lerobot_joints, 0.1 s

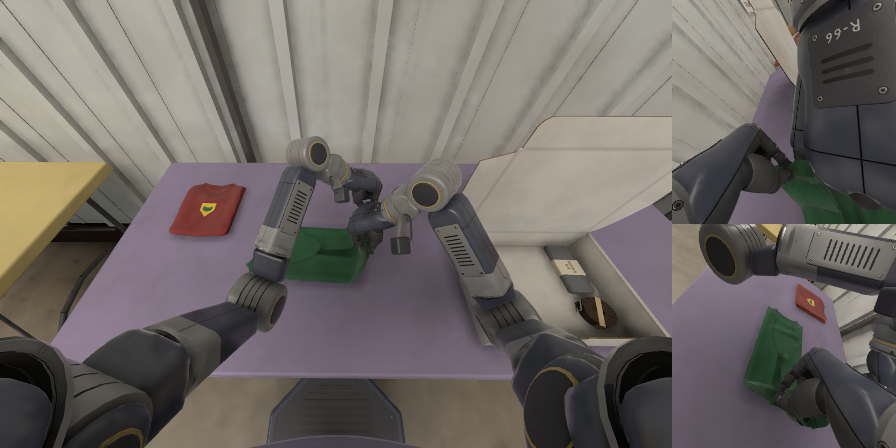R joints 30 42 -52 110 53 -102 -20, 414 -74 158, -1 -14 -99, 36 92 -13, 0, tips 14 40 125, 16 55 126, 7 45 63, -11 43 56, -22 42 51. L joints -18 46 -4 74 36 -88 -38, 534 -85 158, 0 -14 -99, -36 93 -13, 0, tips 15 -40 125, 16 -54 126, 6 -45 63, -10 -43 56, -22 -42 51. Torso joints 532. Base. Camera 108 -2 641, 61 0 -79, 0 -100 0
{"right_j1.pos": 29.9, "right_j2.pos": 42.2, "right_j3.pos": -52.0, "right_j4.pos": 109.9, "right_j5.pos": 52.9, "right_j6.pos": -101.7, "right_j7.pos": -20.4, "right_grip.pos": 0, "right_thumb_x.pos": 14.4, "right_thumb_y.pos": 39.8, "right_thumb_z.pos": 124.8, "right_index_x.pos": 16.2, "right_index_y.pos": 54.6, "right_index_z.pos": 125.8, "right_middle_x.pos": 6.7, "right_middle_y.pos": 44.9, "right_middle_z.pos": 62.6, "right_ring_x.pos": -10.5, "right_ring_y.pos": 43.2, "right_ring_z.pos": 55.7, "right_little_x.pos": -21.9, "right_little_y.pos": 41.6, "right_little_z.pos": 51.0, "left_j1.pos": -17.7, "left_j2.pos": 45.9, "left_j3.pos": -3.8, "left_j4.pos": 73.6, "left_j5.pos": 35.9, "left_j6.pos": -87.6, "left_j7.pos": -38.1, "left_grip.pos": 0, "left_thumb_x.pos": 14.7, "left_thumb_y.pos": -40.2, "left_thumb_z.pos": 124.9, "left_index_x.pos": 16.3, "left_index_y.pos": -54.5, "left_index_z.pos": 126.4, "left_middle_x.pos": 6.4, "left_middle_y.pos": -44.9, "left_middle_z.pos": 62.9, "left_ring_x.pos": -9.9, "left_ring_y.pos": -42.7, "left_ring_z.pos": 55.7, "left_little_x.pos": -21.8, "left_little_y.pos": -42.0, "left_little_z.pos": 50.9, "t1.pos": 532.0, "forward.pos": 0.0, "left.pos": 0.0, "turn_left.pos": 0.0}

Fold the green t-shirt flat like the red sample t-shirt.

{"right_j1.pos": 25.0, "right_j2.pos": 45.7, "right_j3.pos": -51.5, "right_j4.pos": 108.5, "right_j5.pos": 53.2, "right_j6.pos": -102.6, "right_j7.pos": -16.9, "right_grip.pos": 0, "right_thumb_x.pos": 21.0, "right_thumb_y.pos": 81.4, "right_thumb_z.pos": 99.6, "right_index_x.pos": 25.0, "right_index_y.pos": 14.7, "right_index_z.pos": 100.0, "right_middle_x.pos": 6.7, "right_middle_y.pos": 44.9, "right_middle_z.pos": 63.3, "right_ring_x.pos": -10.7, "right_ring_y.pos": 43.5, "right_ring_z.pos": 55.4, "right_little_x.pos": -21.3, "right_little_y.pos": 41.0, "right_little_z.pos": 51.6, "left_j1.pos": -15.4, "left_j2.pos": 46.2, "left_j3.pos": -2.6, "left_j4.pos": 74.5, "left_j5.pos": 38.5, "left_j6.pos": -90.1, "left_j7.pos": -40.3, "left_grip.pos": 0, "left_thumb_x.pos": 20.7, "left_thumb_y.pos": -82.1, "left_thumb_z.pos": 100.3, "left_index_x.pos": 25.7, "left_index_y.pos": -10.5, "left_index_z.pos": 98.5, "left_middle_x.pos": 6.4, "left_middle_y.pos": -45.0, "left_middle_z.pos": 62.9, "left_ring_x.pos": -10.0, "left_ring_y.pos": -42.6, "left_ring_z.pos": 55.8, "left_little_x.pos": -21.4, "left_little_y.pos": -41.8, "left_little_z.pos": 51.4, "t1.pos": 532.0, "forward.pos": 0.0, "left.pos": 0.0, "turn_left.pos": 0.0}
